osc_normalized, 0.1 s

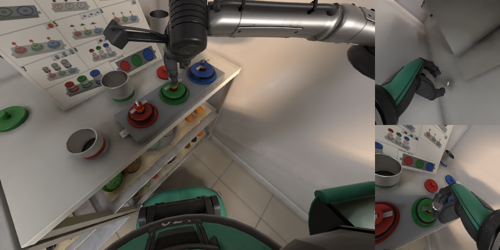R 497 -21 92, 8 2 -100, 100 3 8, 18, tips 14 30 124, 24 64 125, 6 63 124, -10 42 56, -22 41 51. L 684 481 49, 16 14 -98, -70 72 -1, 38, tips 15 -20 124, 23 -73 125, 6 -73 125, -10 -40 66, -22 -39 60. Base. Camera 182 -11 352, 49 -10 -87, -14 -99 4

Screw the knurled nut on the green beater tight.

[0.000, 0.000, 0.000, -0.008, 0.003, -0.092, 0.92, 0.000, 0.000, 0.000, 0.000, 0.000, 0.000, 0.000, 0.000, 0.000, 0.000, 0.000, 0.000, 0.000, 0.000, 0.000, 0.000, 0.000, 0.000, 0.000, 0.000, 0.000, 0.20, 0.000, 0.000, 0.000, 0.000, 0.000, 0.000, 0.000, 0.000, 0.000, 0.000, 0.000, 0.000, 0.000, 0.000, 0.000, 0.000, 0.000, 0.000]
